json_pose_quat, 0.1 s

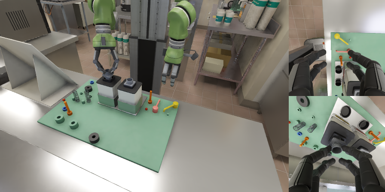R 459 -53 1022, 34 15 -93, -41 91 -1, 23, tips 18 -19 147, 18 20 147, -18 12 145, -18 -12 145. L 391 222 993, 0 0 -100, 99 -13 0, 55, tips 18 36 147, 18 -35 146, -18 -36 146, -18 35 146. Base. Camera 965 235 1353, -75 -17 -64, -25 97 4
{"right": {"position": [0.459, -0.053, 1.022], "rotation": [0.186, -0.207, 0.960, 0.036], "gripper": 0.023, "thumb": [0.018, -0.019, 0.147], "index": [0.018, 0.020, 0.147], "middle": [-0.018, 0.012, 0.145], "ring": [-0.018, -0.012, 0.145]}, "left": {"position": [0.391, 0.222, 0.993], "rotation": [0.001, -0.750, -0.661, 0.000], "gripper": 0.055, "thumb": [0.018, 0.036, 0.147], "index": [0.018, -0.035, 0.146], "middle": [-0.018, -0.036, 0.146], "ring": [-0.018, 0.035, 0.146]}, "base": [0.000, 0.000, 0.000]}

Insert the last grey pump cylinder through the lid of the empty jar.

{"right": {"position": [0.459, -0.053, 1.020], "rotation": [0.189, -0.202, 0.960, 0.039], "gripper": 0.009, "thumb": [0.018, -0.016, 0.146], "index": [0.018, 0.015, 0.145], "middle": [-0.018, 0.015, 0.145], "ring": [-0.018, -0.015, 0.145]}}
